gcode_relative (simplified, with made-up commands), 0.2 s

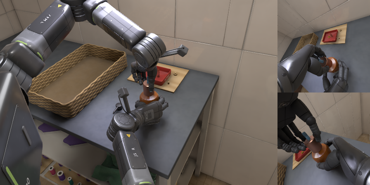R 421 318 893, 14 90 -42, 99 -16 0, 64, tips 16 8 124, 24 87 125, 6 87 125, -10 43 56, -22 42 51. L 425 320 970, 0 0 -100, -8 -100 0, 33, tips 16 -23 124, 21 -71 125, 3 -71 125, -12 -66 122, -28 -68 109. Base. Camera 261 -326 1472, 15 77 -63, 97 -24 -7

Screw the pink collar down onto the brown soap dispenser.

T1 G91 G1 X0.0 Y0.0 Z0.0 A0.0 B0.0 C0.0 S49.2
T2 G91 G1 X0.1 Y-0.9 Z0.5 A-0.1 B0.1 C-21.9 S17.9
T2 M100 (thumb) -0.6 2.5 1.2
T2 M100 (index) -0.3 -0.6 0.4
